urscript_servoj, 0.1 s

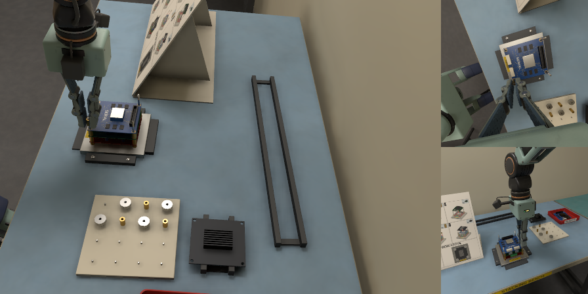R joints -14 4 2 119 0 59 -74, 378 100 91, -4 -1 -100, 100 0 -4, 8. Torso joints 225. Base. Camera 585 -499 675, 6 68 -73, 100 1 9
servoj([-0.2438, 0.0777, 0.0353, 2.0794, 0.0022, 1.0218, -1.2888])
rq_move(241)
set_torso([0.225])
set_base([0.000, 0.000, 0.0000])

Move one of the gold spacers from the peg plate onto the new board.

servoj([-0.2458, 0.0666, 0.0370, 2.1067, -0.0002, 0.9846, -1.2838])
rq_move(255)
